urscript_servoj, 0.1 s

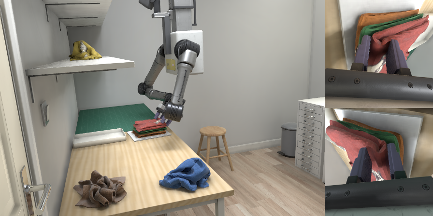R joints 31 31 -119 127 -25 -99 16, 181 -92 79, 64 8 -77, -76 -9 -64, 30. L joints 25 18 -113 120 -21 -113 22, 164 37 79, 64 8 -77, 76 9 64, 30. Torso joints 479. Base. Camera 601 1742 576, -24 -95 -22, -96 26 -6
servoj([0.5383, 0.5351, -2.0807, 2.2184, -0.4312, -1.7233, 0.2819]) # right
rq_move(174) # right
servoj([0.4284, 0.3200, -1.9809, 2.0994, -0.3661, -1.9661, 0.3887]) # left
rq_move(174) # left
set_torso([0.479])
set_base([0.000, 0.000, 0.0000])

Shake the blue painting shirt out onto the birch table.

servoj([0.5298, 0.5341, -2.0858, 2.2343, -0.4419, -1.7431, 0.2768]) # right
servoj([0.4131, 0.3177, -1.9773, 2.1118, -0.3824, -1.9832, 0.3752]) # left
